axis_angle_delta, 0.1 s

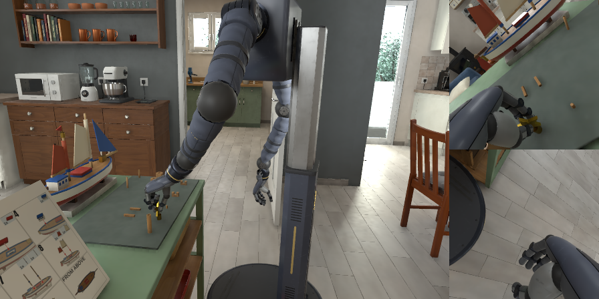R 88 -339 577, -56 -15 -81, 83 -6 -56, 31, tips 15 24 124, 21 70 125, 4 70 125, -12 70 122, -28 73 110. L 323 326 804, 5 1 -100, -97 -22 -5, 0, tips 15 -39 124, 27 -52 125, 7 -55 125, -10 -40 63, -21 -39 57. Base. Camera -230 1140 1286, 34 -90 -27, -93 -36 1

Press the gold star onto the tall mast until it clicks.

right gripper: 3.1; thumb: 0.0 0.0 0.0; index: 0.0 0.0 0.0; middle: 0.0 0.0 0.0; ring: 0.0 0.1 0.0; little: 0.0 0.0 0.0
left position: 0.0 -0.1 0.8; thumb: 0.6 -3.8 -2.2; index: -0.8 1.9 -1.0; middle: -0.3 1.9 -1.1; ring: 0.0 0.0 -0.2; little: 0.1 -0.1 -0.2
base: 0.0 0.0 0.0
